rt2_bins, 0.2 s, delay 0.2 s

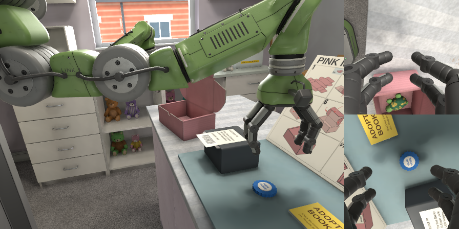R 533 -410 981, 2 -2 -100, -86 51 -3, 82, tips 19 -49 147, 18 49 147, -18 49 147, -18 -49 147. L 539 239 975, 20 -9 -98, 98 0 20, 26, tips 19 21 147, 18 -21 147, -18 -21 147, -18 21 147. Base. Camera 167 -678 1208, 39 85 -35, 90 -44 -5

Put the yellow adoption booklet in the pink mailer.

0 126 97 114 130 129 146 87 128 128 128 128 128 128 128 128 128 128 128 128 128 128 128 128 128 128 203 128 128 128 128 128 128 128 128 128 128 128 128 128 128 128
